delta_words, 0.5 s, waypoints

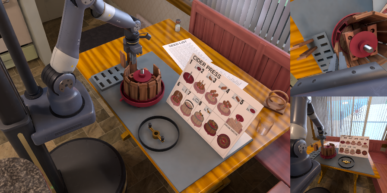R -68 934 1123, 0 100 -1, 55 -1 -83, 7. Base. Camera 1862, 0 73 68, 100 0 0

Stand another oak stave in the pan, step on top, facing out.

R down 13 cw 1 close 7 B500500500
